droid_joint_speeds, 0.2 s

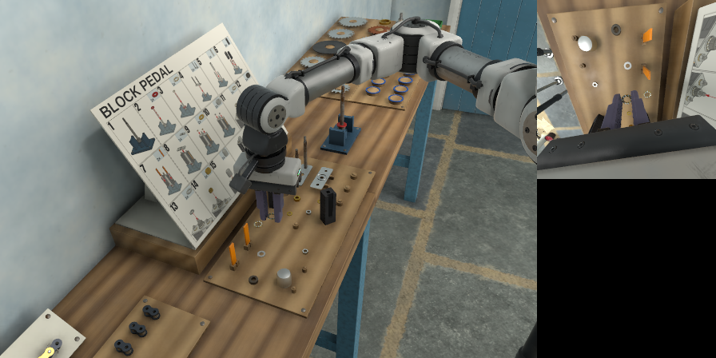R joints 49 87 -91 118 87 -90 -31, 667 73 72, 0 0 -100, 99 17 0, 17. Torso joints 687. Camera 354 624 643, 39 -69 -61, -89 -45 -7

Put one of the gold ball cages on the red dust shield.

[0.37, 0.16, 0.34, 0.06, 0.29, -0.22, -0.21, 0.87, 0.001]
